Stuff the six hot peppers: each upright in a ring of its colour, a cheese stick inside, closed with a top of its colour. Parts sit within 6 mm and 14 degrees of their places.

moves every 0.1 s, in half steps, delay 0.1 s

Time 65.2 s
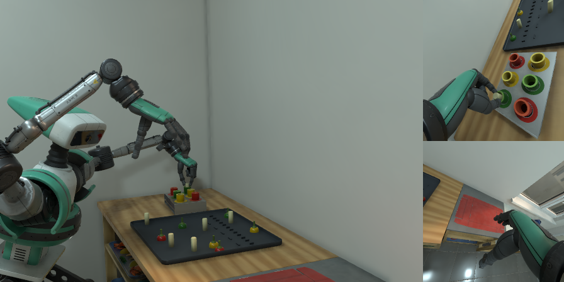C508 R465543551499600500600501502096t515488623i521606624m504606625r487607622l472604602e375543527 L467618808500600500408500540007t516469625i516439626m506456568r490459560l478460555e380581772

L500500500t500502500i500497500
Lt500505500i499494500m500500501r500500501l500500501
Lt500503500i499495499m500500502r500500502l500501502
Lt499501500m500501503l501501503
Lm500501503r500500502l501501503
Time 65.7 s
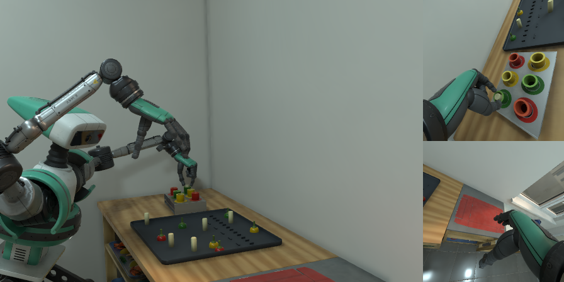C508 R465544551499600500600501502096t515488623i521606624m504606625r487607622l472604602e375543527 L467618808500600500408500540014t516474625i515434626m506456569r490459561l478460556e380581772

L498490499i500500499m500500503r499500502l500500502
L498478496t500499500i500501500l500500502
L489472477500506500500t500503500i500497500m500499502r500500502
L475476450500516500500
L462486423500526500500r500501501
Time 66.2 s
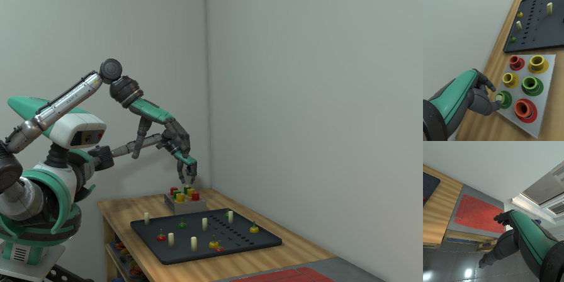C508 R465544551499600500600501502096t515488623i521606624m504606625r487607622l472604602e375543527 L467615806500600500409500541014t515474625i515433625m507457573r490459564l479461559e379581772

L454492407498534499500r500501501
L451498397498538499500
L451500397500540500500e444508502
L451504397499540502500e454512499
L454504400497540500500e462512497
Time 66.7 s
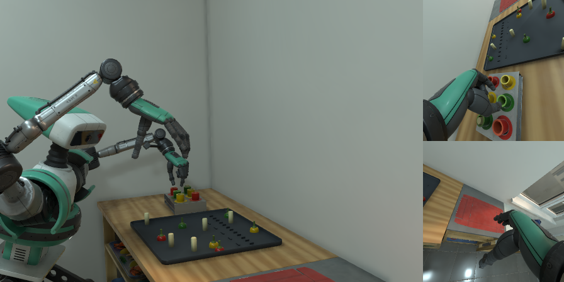C508 R465543551499600500600501502096t515488623i521606624m504606625r487607622l472604602e375543527 L456613783501600501424500565018t515476625i515430625m507456574r490460566l479461559e363582773

L453506401497540500500
L453506401499540502500
L453508401499540502500
L452510400499540502500
L452514400497540500500
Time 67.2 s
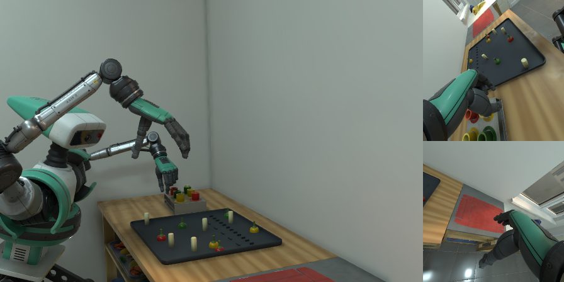C508 R465543551499600500600501502096t515488623i521606624m504606625r487607622l472604602e375543527 L445614758501600501451500587018t515476625i515430625m507456574r490460566l479461559e355583772

L451516397497540500500
L455518403499536502500
L459520413499530502500e496508499
L468520435497524500500
L480516456498516499500
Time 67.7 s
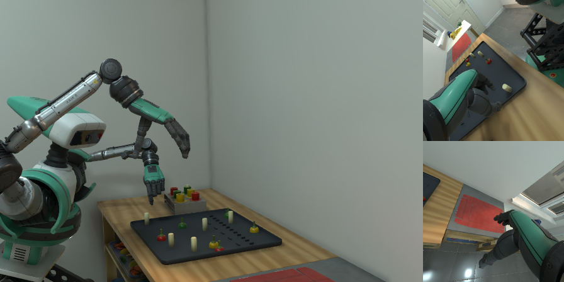C508 R465543551499600500600501502096t515488623i521606624m504606625r487607622l472604602e375543527 L433619733500600501480499598018t515476625i515430625m507456574r490460566l479461559e351584771

L488510476500508500500
L495504489
hold
L500500500
hold
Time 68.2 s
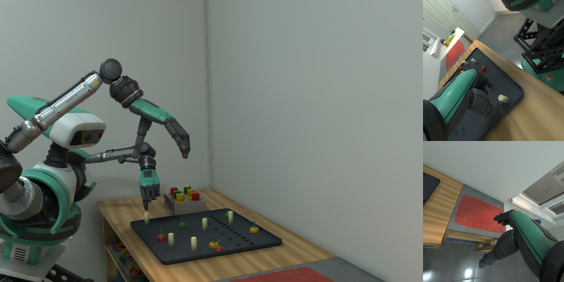C508 R465544551499600500600501502096t515488623i521606624m504606625r487607622l472604602e375543527 L430621727501600500488500599018t515476625i515430625m507456574r490460566l479461559e351584771

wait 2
L500510500
L499522502499502502500
L499530502
L502528501t500496500i500502500
L500524500t500490500i500508500
